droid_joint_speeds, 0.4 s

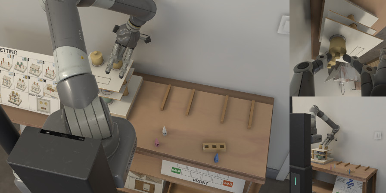R joints -34 60 -48 95 46 93 91, 604 136 263, -14 50 -86, -97 -26 0, 29, tips 0 -28 176, 30 117 164, 0 24 177, -30 114 165. Torso joints 931. Camera -404 -336 1302, 60 21 -77, 25 -97 -7

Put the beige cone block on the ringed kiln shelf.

[-0.01, -0.09, -0.03, 0.03, -0.09, 0.04, 0.02, 0.57, 0.000, -0.053, 0.000, 0.000, 0.014, -0.013, 0.000, 0.054, 0.002, 0.000, 0.007, -0.007, 0.000]
